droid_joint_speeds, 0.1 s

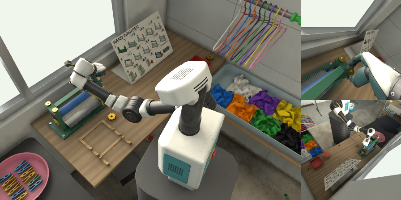R joints 53 -6 60 -42 -102 72, 614 -279 197, 2 0 -100, 18 -98 1, 14, tips 3 34 121, 25 57 123, 9 67 125, -10 42 56, -22 42 51. Torso joints 364. Base. Camera -99 468 1255, 29 -55 -78, -89 -46 0

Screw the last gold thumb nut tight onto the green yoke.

[0.00, -0.01, 0.01, -0.02, -0.05, 0.07, 0.99, 0.018, -0.009, 0.008, 0.000, 0.000, 0.000, 0.000, 0.000, 0.000, 0.000, 0.000, 0.000, 0.000, 0.000, 0.000, 0.000, 0.000, 0.000, 0.00]
